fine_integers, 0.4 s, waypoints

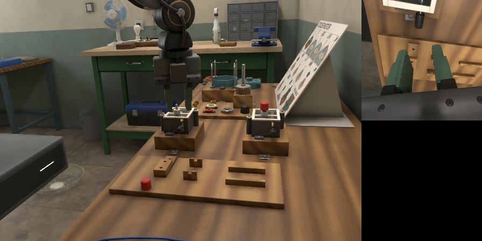R 438 258 124, 0 0 -100, 94 34 0, 30. Base. Camera 621 -396 308, -25 92 -31, 97 25 -5
43767,25842,12437,18037,25684,31,2969,0,0,0

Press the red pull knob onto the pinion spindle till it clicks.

42581,16363,10236,8578,30148,-34,2969,8,0,-6
